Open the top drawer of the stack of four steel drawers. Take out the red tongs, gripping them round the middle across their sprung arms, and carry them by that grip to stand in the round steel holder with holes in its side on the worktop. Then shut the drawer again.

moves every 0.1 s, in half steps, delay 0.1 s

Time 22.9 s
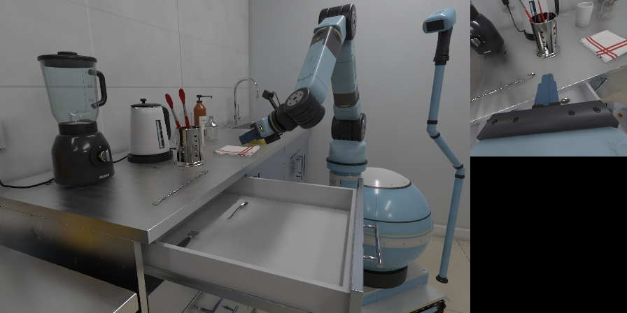C513 R509538466431547556561496579000e592444511

R590528431489494482500
R588528431489494482500
R590528431489494482500
R590528431488494484500
R590528431488494484500
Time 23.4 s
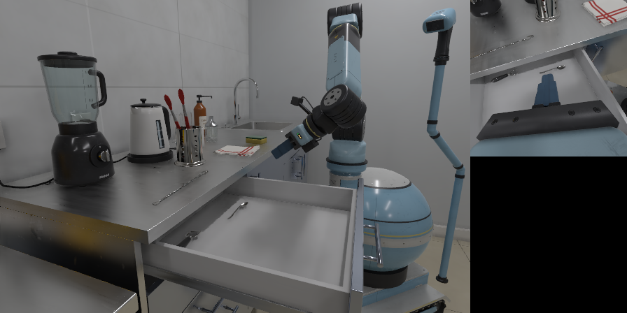C513 R532546447437563546555495583000e597444507

R590528431487492481500
R590526431487492481500
R590526429489494482500
R590528431489494482500
R590528431488492484500
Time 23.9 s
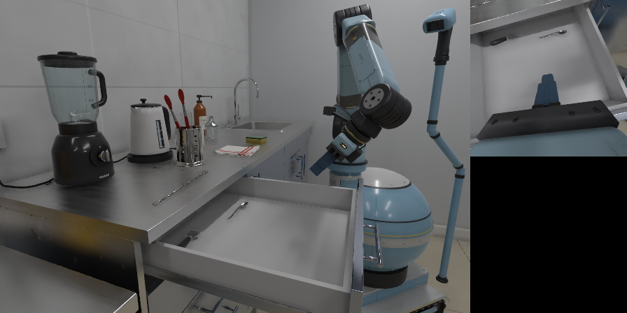C513 R556554428445576535549496587000e601448501

R592526432488492484500
R590528429489494482500
R590526431487494481500
R589532433487492481500
R571552446490494486500
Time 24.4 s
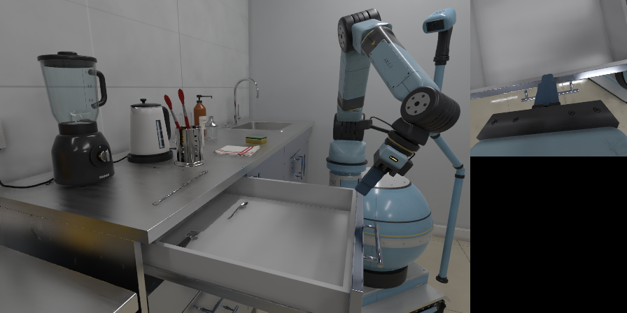C513 R580562410456587522543499590000e604453493

R550578461493496489500
R521584479
R497578497
R481554509
R470526516
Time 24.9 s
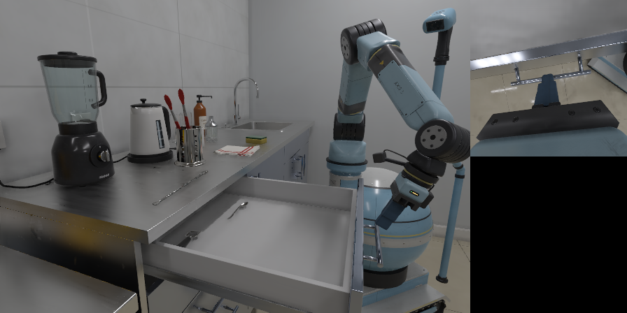C513 R587582403461590518541500591000e603463483

R465506519
R459500519
R447498524501500504500
R426498532503500509500
R406500542506500514500
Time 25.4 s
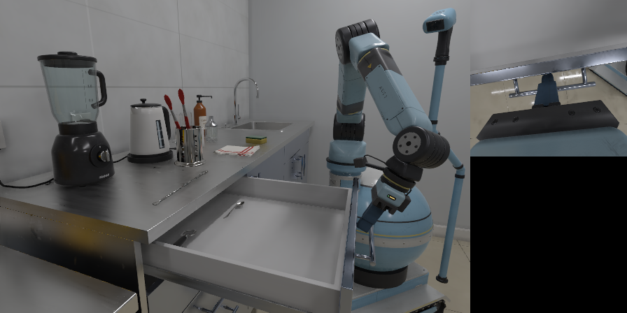C513 R577584408460590518541500591000e599463485

R394500547507500517500
R389500548507500517500
R387500549507500517500
R389500550507500517500
R391500549507500517500
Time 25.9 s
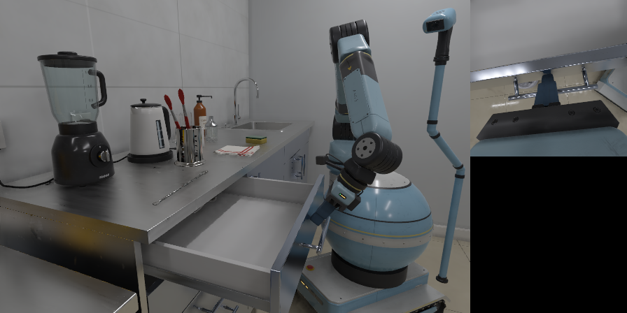C513 R550585420448582523540500591000e594462488

R391500549507500517500e469510507
R391500549507500517500
R391500549508500515500
R393500549508500515500
R393500549507500517500
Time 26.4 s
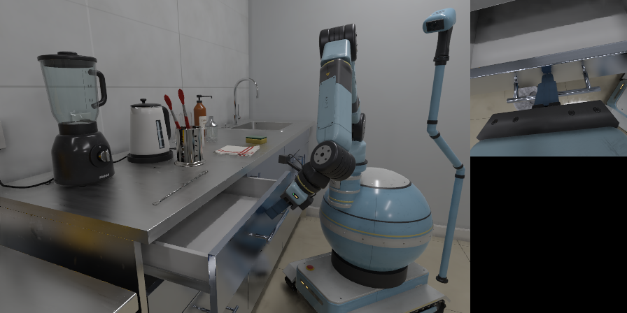C513 R521585433437572528540500591000e587464490

R394500547507500517500
R396500548506500516500
R403500544506500514500
R422498537505500512500
R441498528503500509500
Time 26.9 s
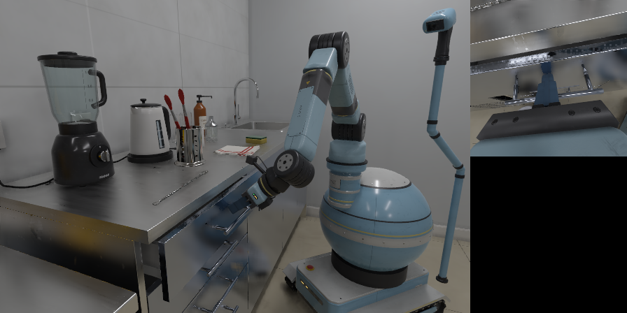C513 R495586445427560532540500591000e580469490

R464498516
R474498511
R478496510
R478496510
R478496510
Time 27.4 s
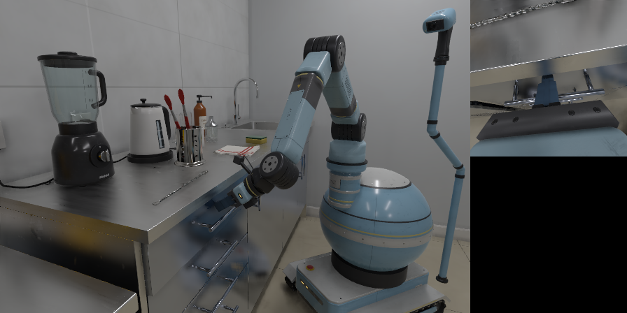C513 R486586449425558533540500592000e576471491

R483498507
hold
hold
R514488494
R536478484500500500540
R560462474500500500540
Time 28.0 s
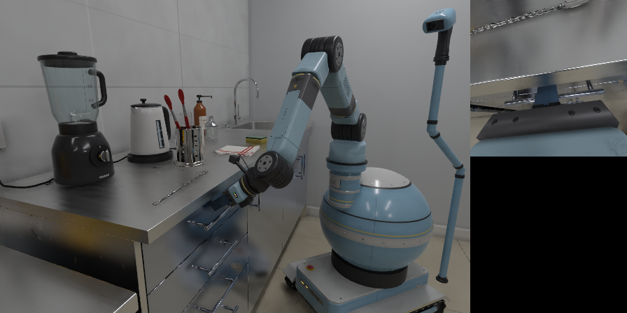C513 R485585449425558533540500591000e576470491

R569454471500500500540
R574446468500500500540
R575444466500500500540
R570446469502502501540
R563454473502502501540
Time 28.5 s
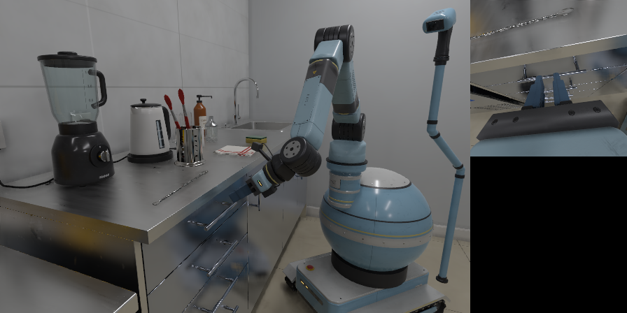C513 R501574442425558533540500592025e585463492

R548464481500500500540
R533474487500500500540
R517486493500500500540
R507492498500500500532
hold
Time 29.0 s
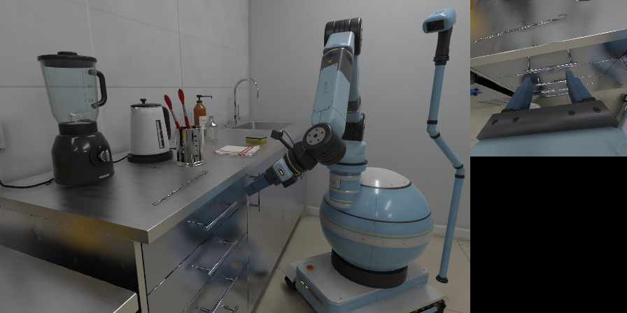C513 R512566437425558533540500591070e592458493

R500498500
hold
hold
hold
hold
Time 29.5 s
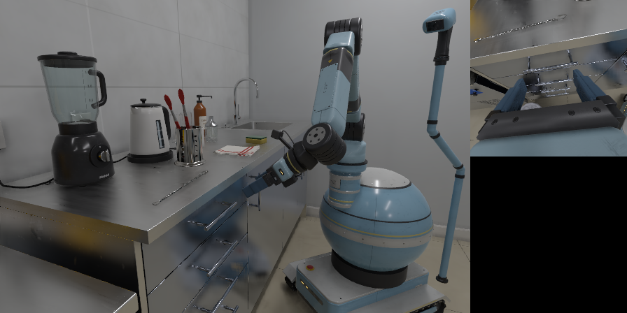C513 R512566437425558533541500591093e591458493

hold
hold
hold
hold
hold
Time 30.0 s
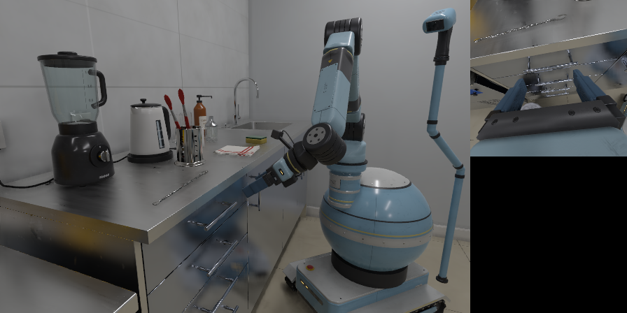C513 R512566437425558533541500591093e592458493

done
